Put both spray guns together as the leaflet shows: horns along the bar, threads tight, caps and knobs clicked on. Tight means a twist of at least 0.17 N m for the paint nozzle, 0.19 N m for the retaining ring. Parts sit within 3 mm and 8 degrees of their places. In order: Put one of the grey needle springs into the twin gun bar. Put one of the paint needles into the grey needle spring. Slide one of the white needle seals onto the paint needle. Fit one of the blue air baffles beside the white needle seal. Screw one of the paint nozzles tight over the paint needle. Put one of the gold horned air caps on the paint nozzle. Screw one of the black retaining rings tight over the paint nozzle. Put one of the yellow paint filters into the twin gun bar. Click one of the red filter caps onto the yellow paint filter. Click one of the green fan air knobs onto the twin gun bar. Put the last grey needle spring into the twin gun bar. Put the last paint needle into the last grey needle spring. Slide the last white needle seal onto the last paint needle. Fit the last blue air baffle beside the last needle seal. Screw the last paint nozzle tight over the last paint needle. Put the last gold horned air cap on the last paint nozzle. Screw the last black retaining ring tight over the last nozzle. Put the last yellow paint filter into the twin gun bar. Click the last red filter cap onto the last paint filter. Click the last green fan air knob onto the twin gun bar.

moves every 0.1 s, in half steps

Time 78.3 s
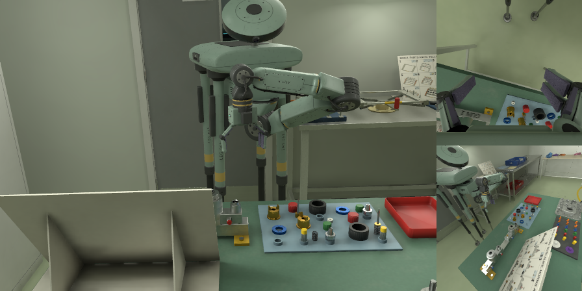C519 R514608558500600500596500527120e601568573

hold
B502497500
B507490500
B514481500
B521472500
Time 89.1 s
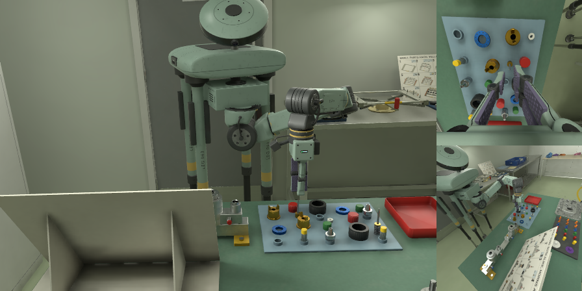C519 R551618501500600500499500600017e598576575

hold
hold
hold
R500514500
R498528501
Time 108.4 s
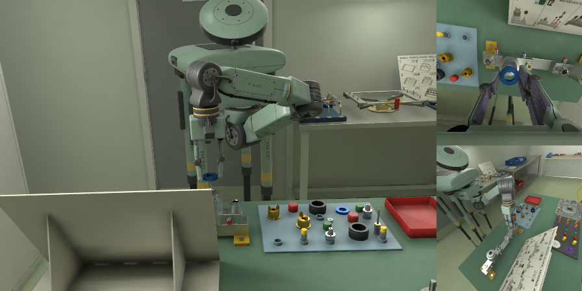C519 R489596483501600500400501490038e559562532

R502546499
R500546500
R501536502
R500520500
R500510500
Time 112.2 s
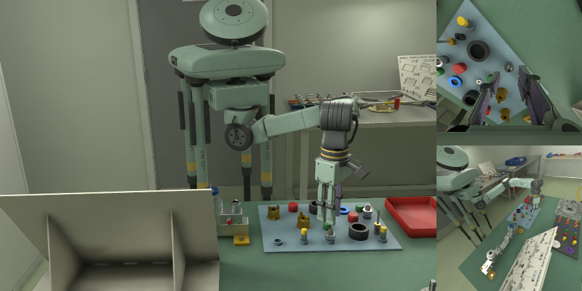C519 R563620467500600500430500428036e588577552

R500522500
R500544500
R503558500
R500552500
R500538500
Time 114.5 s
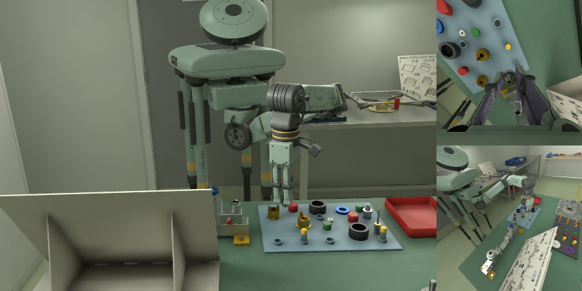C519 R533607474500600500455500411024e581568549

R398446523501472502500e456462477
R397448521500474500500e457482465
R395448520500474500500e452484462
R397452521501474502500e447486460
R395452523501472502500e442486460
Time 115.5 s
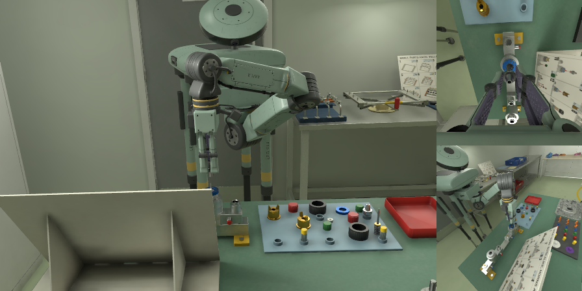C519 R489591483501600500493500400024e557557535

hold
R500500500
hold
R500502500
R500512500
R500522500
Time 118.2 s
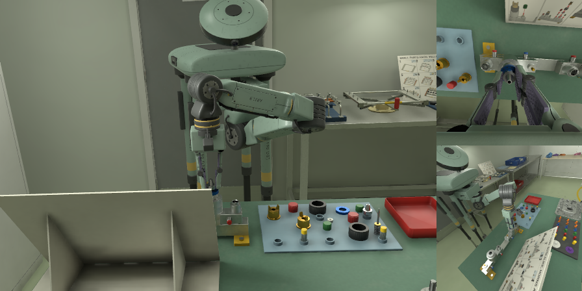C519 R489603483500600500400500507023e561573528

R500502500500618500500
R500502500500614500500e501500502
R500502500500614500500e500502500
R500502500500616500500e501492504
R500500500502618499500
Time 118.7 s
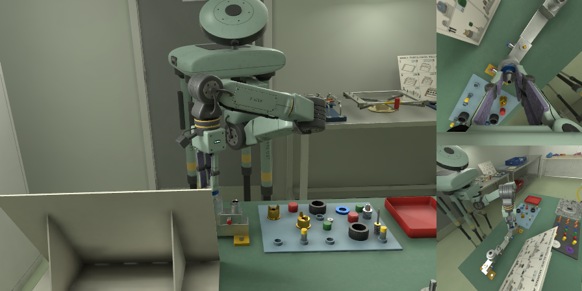C519 R489603483500600500455500589023e561573528

R500500500500616500500e500500500
R500500500500618500500e500500500
R500500500500618500500e500502500
R500500500500616500500e500500500
R502500499500616500500e500500500
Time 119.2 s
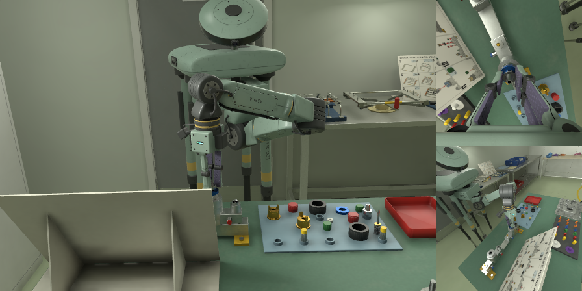C519 R489603483500600500553500585023e561573527

R502500499500616500500e500494503
R502500499500618500500
R502500499500618500500e498496501
R502500499500614500500e500498500
R502500499499616498500e501490504
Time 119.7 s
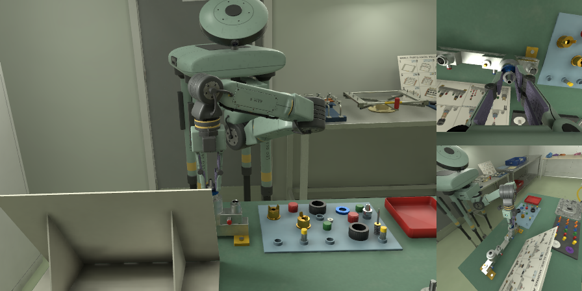C519 R489603483500600501600500499023e561573528

R502500499499614498500e500500500
R502500499498592501500
R502500499500566500510
R502500499499524498507
R502500499499482498500
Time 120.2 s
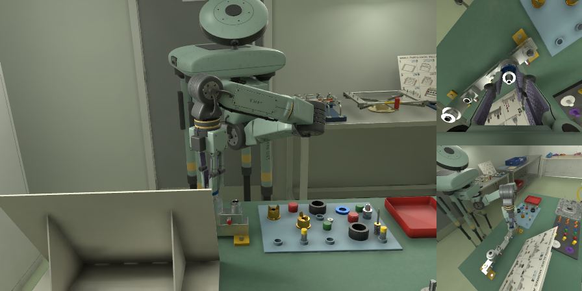C519 R489603483500600500576500435028e561575526

R500500500500438500500
R500500500500408500500
R500500500500392500500
R500500500500388500500
R500498500498388501500e502458524
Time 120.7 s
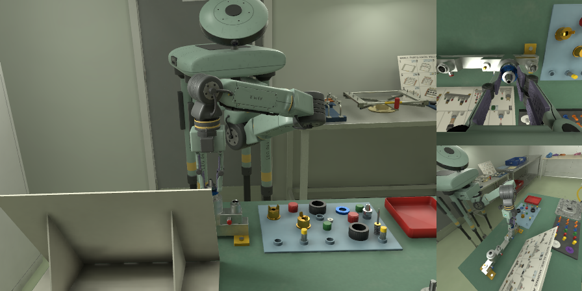C519 R489603483500600500600500506031e561568530

R500498500498388501500
R500500500500390500500e499486508
R500500500501388502500e500500500
R499500498500390500500e500506497
R500500500500388500500e502508496
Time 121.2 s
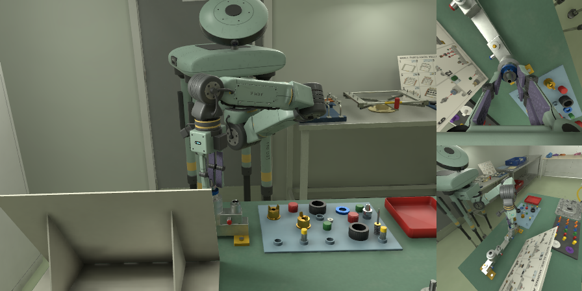C519 R489603483500600500550500587031e561564533

R498500501500390500500e500504497
R500502500500390500500e502502499
R500500500500386500500e500496503
R500500500500390500500e500502500
R500500500500390500500e501498502
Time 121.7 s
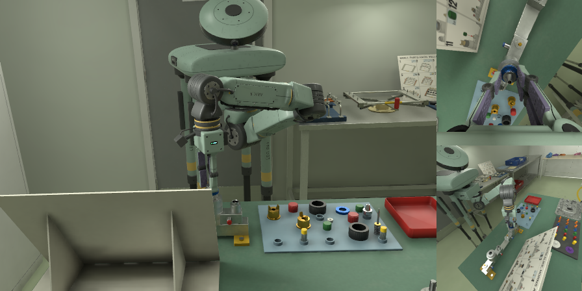C519 R489603483500600500456500590031e561564532

R500500500500388500500e502502499
R500500500500388500500e498496501
R500500500500390500500e500502500
R500500500500390500500e498498501
R500500500500388500500e500500500
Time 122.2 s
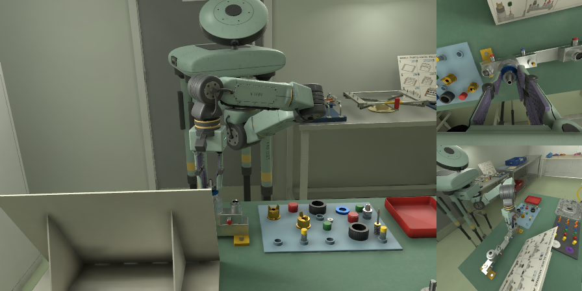C519 R489603483500600500401500512031e561564532

R500500500500388500500e497496500
R500500500500390500500e500502497
R500500500500390500500e500498500
R500500500500386500500e500502500
R500500500500388500500e498498501
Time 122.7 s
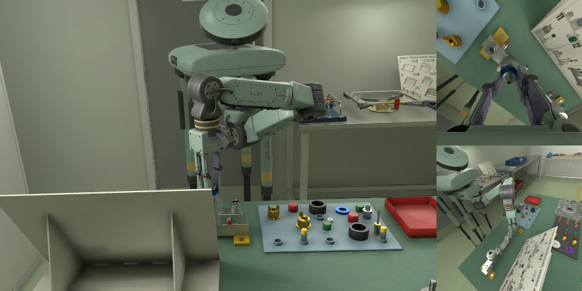C519 R489603483500600500436500423031e561564532

R500500500500396500484e498498501
R500500500500422500500
R500500500500452500500
R500500500500478500500
hold
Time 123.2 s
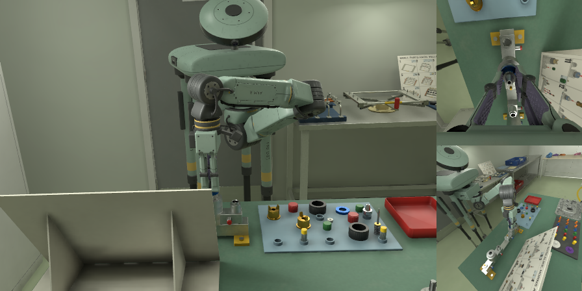C519 R489603483500600500490500400024e561562534

hold
hold
hold
R499498498500528500500
R499498498500558500500e503526485
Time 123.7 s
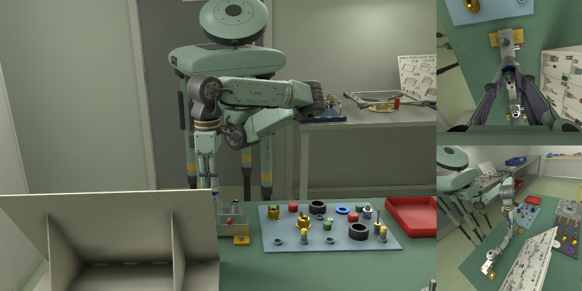C519 R489603483501600500479501402023e561563533

R499498498498586501500
R499498498498606501500
R499498498500616500500
R499498498500616500500
R499498498501618502500e498522488
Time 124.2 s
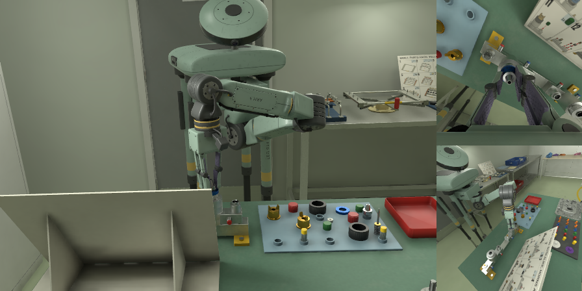C519 R489603483501600500409500459023e561571528

R500498500501618502500e501512494
R500498500500616500500e501500502
R500500500498616501500e501500502
R500500500500614500500e502504499
R500500500500614500500e500500500
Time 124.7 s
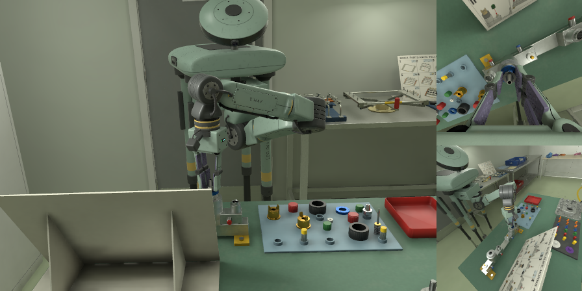C519 R489603483500600500418500557023e561573528

R500500500500616500500
R500500500500614500500e501498502
R502500499500614500500
R502500499500616500500e501490504
R502500499500616500500
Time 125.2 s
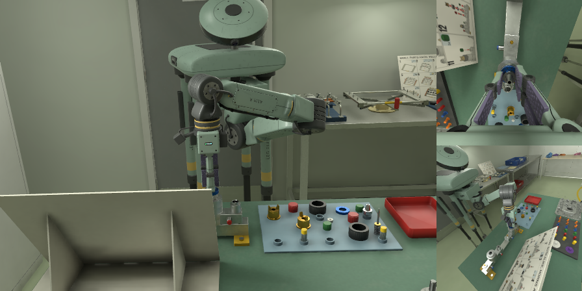C519 R489603483500600500505500600023e561573527

R502500499500618500500e500494503
R502500499500616500500e498498501
R502500499499612498500e501492504
R502500499499614498500e497496500
R502500499499614498500e499502498
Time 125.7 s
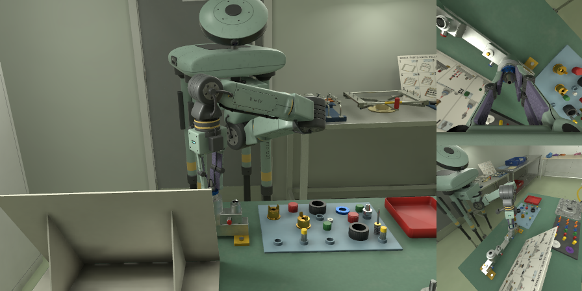C519 R489603483500600500588500548023e561573528

R502500499500614500500e500500500
R502500499500618500500
R502500499500616500500e501498502
R502500499500610500500e498496501
R502500499498592501500
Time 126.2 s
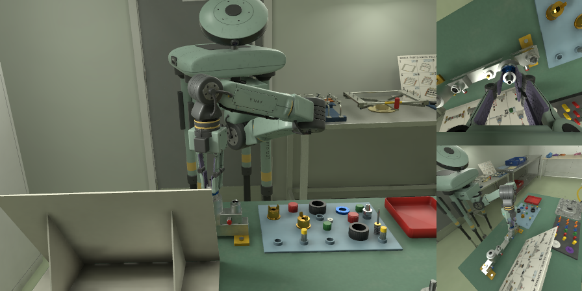C519 R489603483500600501587500451023e561573527

R500498497498566501510
R500498497500524500508
R502500499500484500500
R500502500500440500500
R500500500500408500500
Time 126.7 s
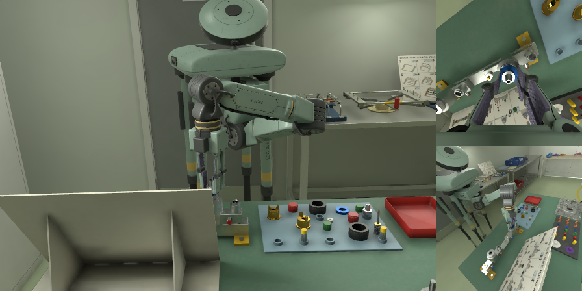C519 R489603483500600500591500458032e561574527

R500498500500392500500
R501500502500390500500
R498500501500390500500
R500500500500388500500
R500500500500386500500e500482510
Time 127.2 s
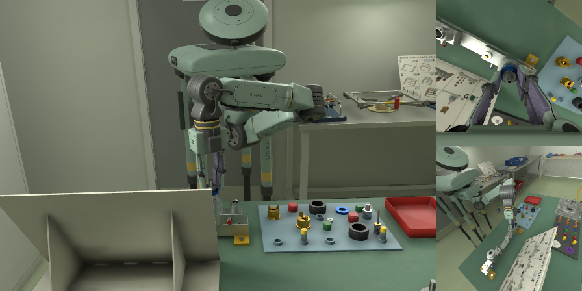C519 R489603483500600500585500552032e561565532

R500500500500386500500e501494504
R500500500500388500500e500504497
R500500500500388500500e500498503
R500500500500390500500e500502500
R500500500500388500500e500496503
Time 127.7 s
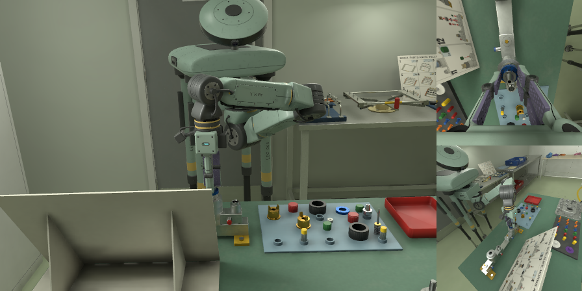C519 R489603483500600500503500600032e561564532

R500500500500388500500e502502499
R500500500500388500500e501498502
R500500500500390500500e502504499
R500500500500390500500e500496503
R500500500500388500500e500502500
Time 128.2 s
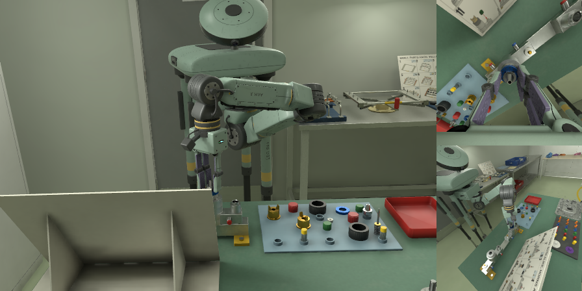C519 R489603483500600500418500558032e561564532

R500500500500386500500e500496503
R500500500500390500500e500502497
R500500500500390500500e500498500
R500500500500388500500e499502498
R500500500500388500500e498496501
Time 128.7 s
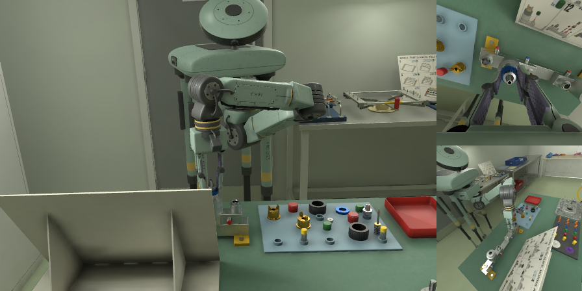C519 R489603483500600500407500463032e561564533

R500498500500390500500e499500498
R500500500500388500500e499506496
R500500500500390500500e500504497
R500500500500394500483
R500500500500420500500e498482510
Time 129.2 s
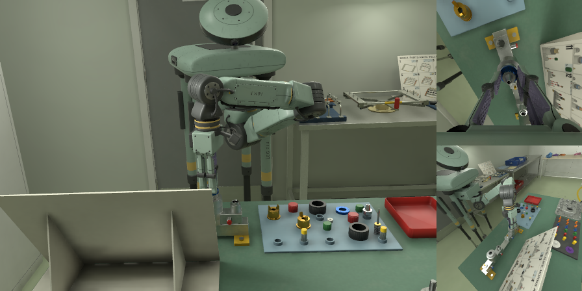C519 R489603483500600500476500403030e561563533

R500500500500450500500e498498501
R500500500500478500500
hold
hold
hold
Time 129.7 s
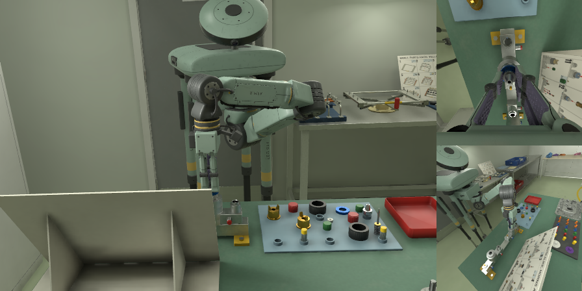C519 R489603483500600500490500400023e561563533

hold
R500500497500528500500
R500500497500558500500
R500500497500588500500
R500500497500604500500e501540479
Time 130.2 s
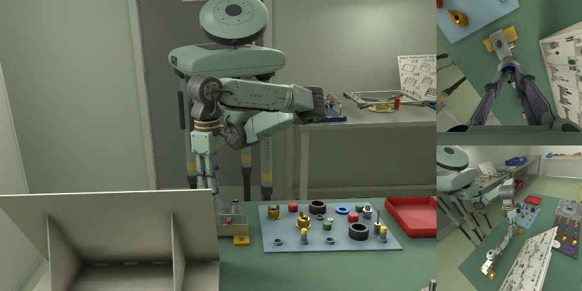C519 R489603483500600500448500414023e561566531

R500500497500614500500
R500500497500616500500
R500500497498618501500e501514492
R500500497498616501500
R500500497500616500500e500502500
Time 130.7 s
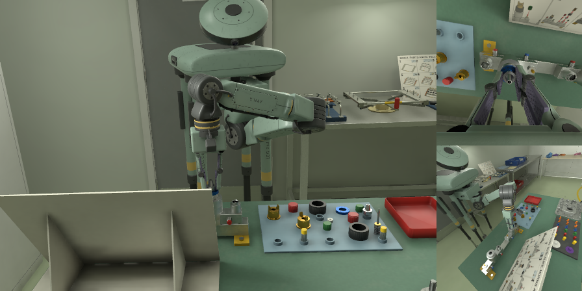C519 R489603483500600500400500498023e561573527

R500500497500618500500e500502500
R502500499500618500500e500502500
R502500499498616501500e501498502
R500498500500616500500e501500502
R500498500500616500500e503496503
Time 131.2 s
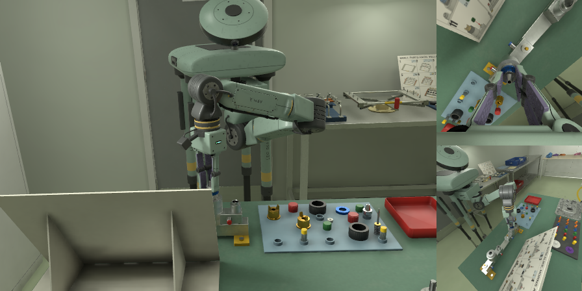C519 R489603483500600500447500585023e561573528

R500498500500616500500
R502498499500616500500e501496502
R502498499500616500500e500498500
R502498499500616500500e499488506
R502498499500614500500
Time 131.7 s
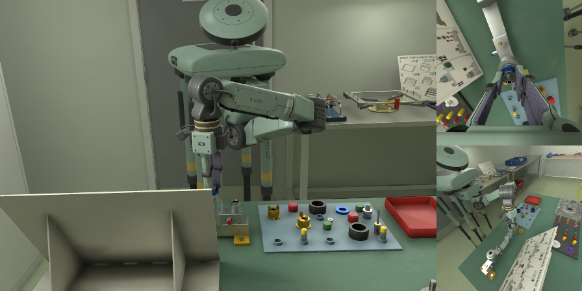C519 R489603483500600500545500589023e561573528

R502498499500616500500e498496501
R502498499500616500500e501498502
R502498499500614500500e499500498
R502498499499614498500e500498500
R502498499499614498500e500500500
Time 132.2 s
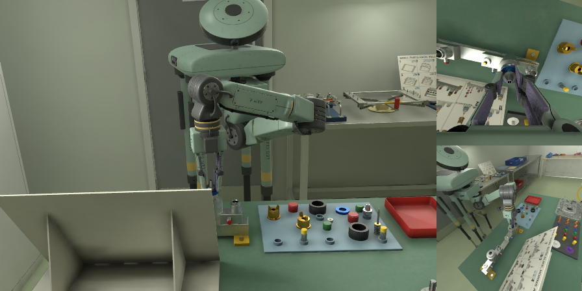C519 R489604483500600500600500508023e561573527

R502498499500616500500e501492504
R502498499500610500500
R502498499500594500500
R502498499498566501510
R502498499498524501508
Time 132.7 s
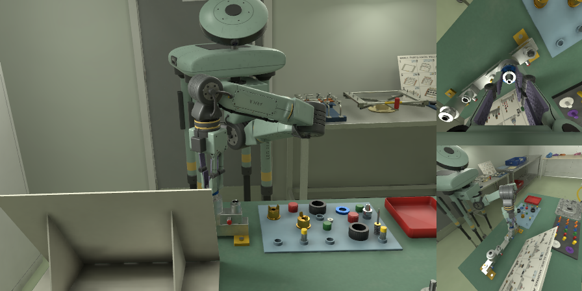C519 R489603483500600500576500435026e561576526

R502498499500484500500
R500500500500440500500
R500500500500408500500
R500500500500392500500e502460522
R500500500500390500500
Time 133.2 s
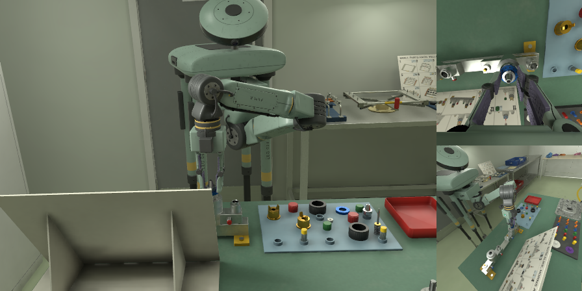C519 R489603483500600500600500496031e561571529

R500500500500392500500
R500500500500388500500
R500500500500390500500e499486508
R500498500500390500500
R500500500500390500500e500504497
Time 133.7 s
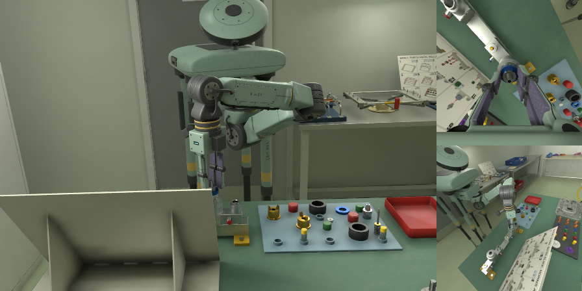C519 R489603483500600500559500581031e561564533

R500498500500390500500
R498500501498392501500e502508496
R500500500500388500500
R500502500500388500500e502508496
R500500500500392500500e500498500
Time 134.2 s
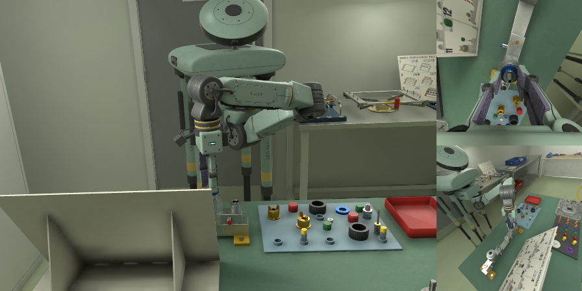C519 R489603483500600500466500594031e561564533

R498500501498392501500e502508496
R500500500500392500500
R500500500500390500500e499504498
R502498499500390500500e500498500
R500500500500390500500e502508496
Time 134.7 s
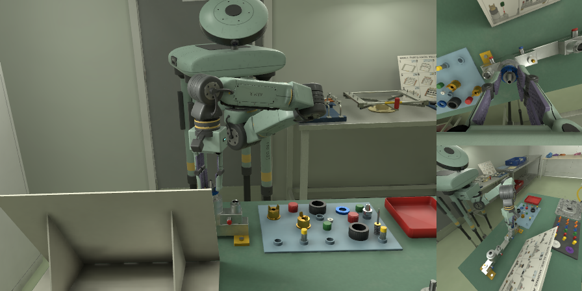C519 R489603483500600500403500525031e561564532

R500500500500392500500
R498502501500390500500e502506499
R500498500500390500500e500500500
R500500500500388500500e501508494
R502500499500388500500e500494503
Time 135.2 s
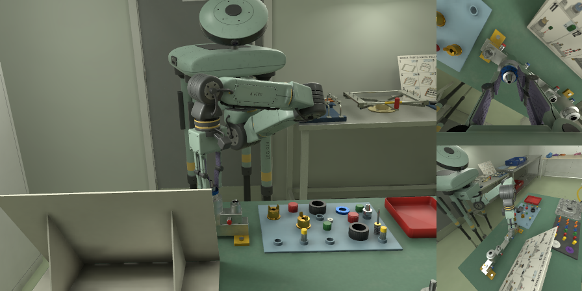C519 R489603483500600500425500434031e561564532

R500500500500388500500e500504497
R500500500500392500500
R500500500500392500500e498488507
R500500500500396500483e500496503
R500500500500420500500
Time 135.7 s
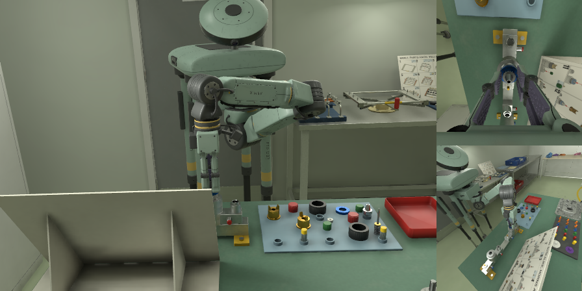C519 R489603483500600500509500400028e561563533

R500500500500452500500
R500500500500478500500
hold
hold
R500500497500528500500e502518490
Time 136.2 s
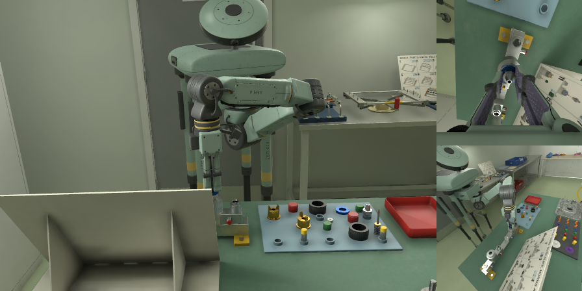C519 R489603483500600500522500402023e561561534

R500500497500558500500
R500500497500588500500
R500500497498606501500
R500500497498616501500
R500498497498616501500
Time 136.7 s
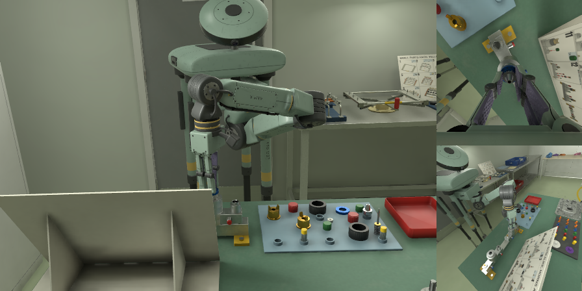C519 R489603483500600500442500418023e561569530

R500498497500618500500
R500498497500618500500e499514493
R500498497498618501500
R499498498498618501500e501498502
R500498500498620501500
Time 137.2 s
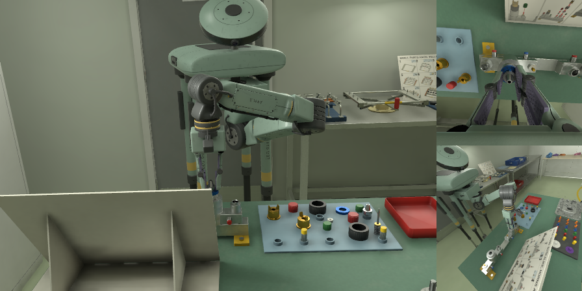C519 R489603483500600500400500508023e561573527

R500498500498618501500e502490506
R502498499500616500500
R500498500500618500500e500496503
R500498500500618500500e500500500
R500498500500616500500e501492504
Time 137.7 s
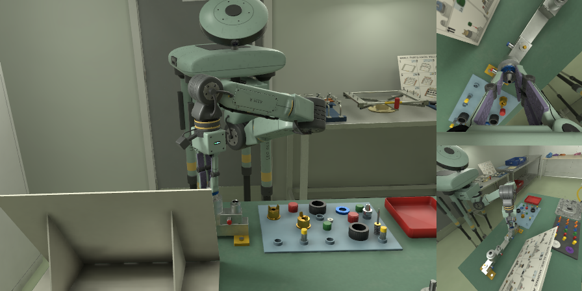C519 R489604483500600500456500590023e561573528

R502498499500618500500e500498500
R502498499500616500500e499502498
R502498499500618500500e500500500
R502498499500614500500e499502498
R502498499500594500500e500492503
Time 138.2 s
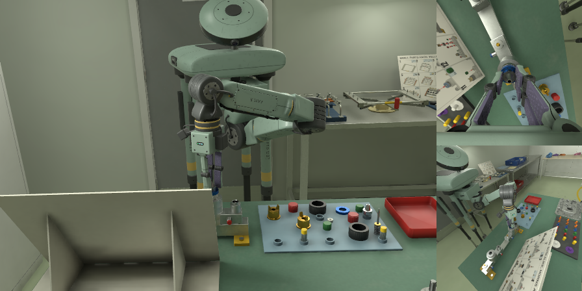C519 R489603483499600500552500586024e561573528

R502500499499570498500e501492504
R502500499499548498500
R502500499500530500500
R502500499500514500500
hold
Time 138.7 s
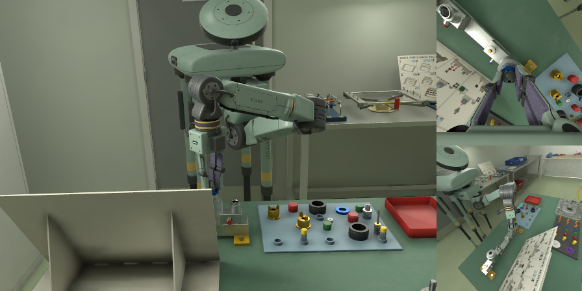C519 R489603483500600500575500566023e561573528

hold
R502500499500508500500
R502500499500514500500
R502500499499516498500
R502500499499516498500
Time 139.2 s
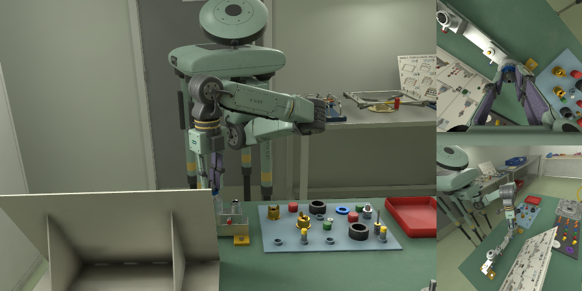C519 R489603483500600500581500559024e561574527

R502500499500516500500
R502500499500516500500
R502500499500512500500
R502500499499508498500
hold
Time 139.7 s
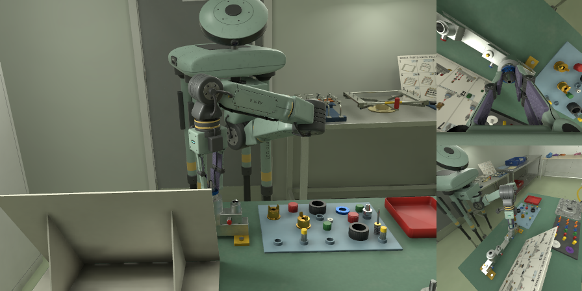C519 R489603483500600500586500551024e561575527

hold
R502500499500502500510
hold
hold
R502500499
